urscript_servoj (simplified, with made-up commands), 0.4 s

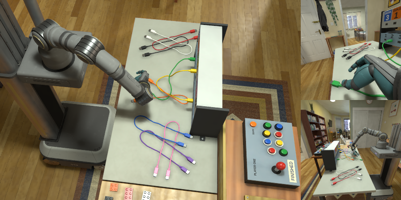R joints 32 65 15 84 -144 -75 100, 395 24 66, -65 46 -60, 58 82 0, 17, tips 12 19 105, 13 60 106, 6 37 62. Torso joints 583. Base. Camera 567 -822 1262, -6 51 -86, 99 12 0
servoj([0.5553, 1.1413, 0.2620, 1.4715, -2.5150, -1.3029, 1.7442])
rq_move(202)
set_thumb([0.012, 0.019, 0.105])
set_index([0.013, 0.060, 0.106])
set_middle([0.006, 0.037, 0.062])
set_torso([0.583])
set_base([0.000, 0.000, 0.0000])

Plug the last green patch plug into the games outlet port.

servoj([0.5056, 1.1950, 0.2105, 1.4106, -2.4997, -1.3334, 1.7090])
rq_move(201)
set_thumb([0.013, 0.019, 0.105])
set_index([0.012, 0.061, 0.105])
set_middle([0.006, 0.037, 0.061])
